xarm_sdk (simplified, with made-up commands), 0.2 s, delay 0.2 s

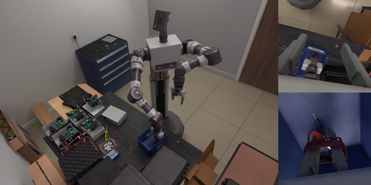R 531 -185 764, 0 0 -100, -88 -48 0, 21. L 388 22 1038, -1 0 -100, 80 60 0, 75. Camera 1339 -362 2102, -73 7 -68, 18 98 -9
right.set_servo_cartesian([531.5, -185.4, 764.0, 179.8, 0.1, -61.1])
right.set_gripper_position(172)
left.set_servo_cartesian([387.9, 21.7, 1038.5, -179.7, -0.1, 126.9])
left.set_gripper_position(610)

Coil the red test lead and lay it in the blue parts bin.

right.set_servo_cartesian([537.7, -194.3, 764.8, 179.7, 0.2, -58.4])
right.set_gripper_position(175)
left.set_servo_cartesian([388.0, 21.7, 1038.4, -179.7, -0.1, 126.9])
